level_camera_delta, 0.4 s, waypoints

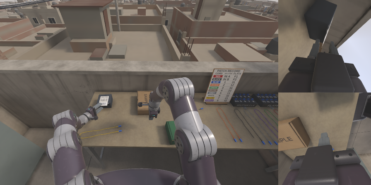R 86 704 466, -5 100 1, 2 1 -100, 0. L -325 755 617, 47 18 87, -2 -98 22, 35. Base. Camera 837, 0 69 72, 100 0 0

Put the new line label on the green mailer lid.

R500500500 L506501511500500500500 B500500500
